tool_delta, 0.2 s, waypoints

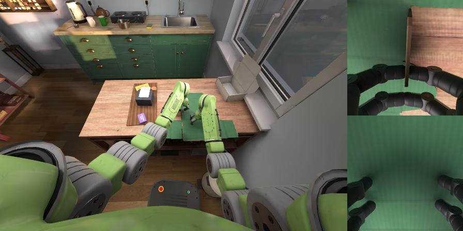R 184 715 443, 2 99 14, -100 2 -2, 84, tips 18 -50 147, 18 50 147, -18 49 147, -18 -50 147. L 59 702 551, 5 98 21, -100 6 -2, 0, tips 18 9 130, 18 -5 130, -18 -6 129, -18 5 130. Base. Camera 1519, 0 82 57, 100 0 0

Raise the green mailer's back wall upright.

R503499512500500500501t500500500i500500500m500500500r500500500 L501500500500500500500t500491494i500515490m500514491r500485491 B500500500
